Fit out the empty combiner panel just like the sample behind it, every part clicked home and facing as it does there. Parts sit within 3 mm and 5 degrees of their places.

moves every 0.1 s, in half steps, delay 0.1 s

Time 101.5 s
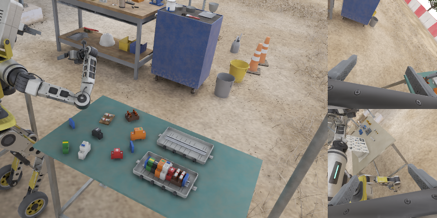C535 R371700638422550538560541568110e413719561 L309689696580543542559462428110e199689681

B510500504
B521500509
B533500515
B544501520
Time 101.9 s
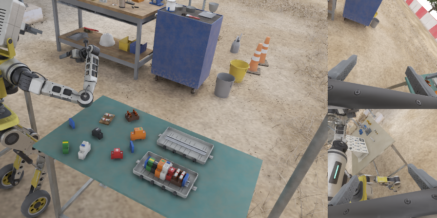C535 R374700644422550537559541569110e416719566 L311688701579543544560462430110e200689682

L501502502 B553501524
B559502528
R499500502 B564502530
B566502531
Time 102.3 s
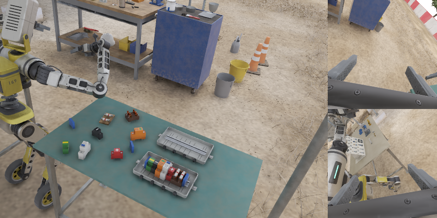C535 R384700668419550531554541574110e430719592 L316689721575543550565462434110e206689693

B566502531
B564502530
B561501528
B554501525
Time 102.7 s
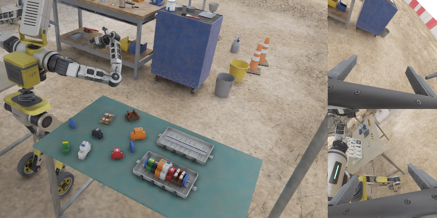C535 R393700703416550523546541579110e449719636 L321689748570543557572462441110e215689711

B546501521
L498498498 B536501517
B525500512
B513500506
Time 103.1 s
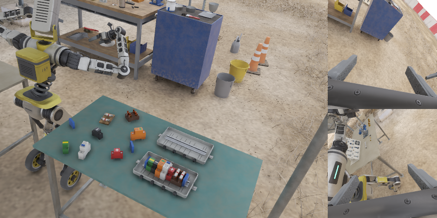C535 R397700720415550518542541581110e455719654 L323689762567544560574462445110e218689719

L500498496
R500498496
hold
hold
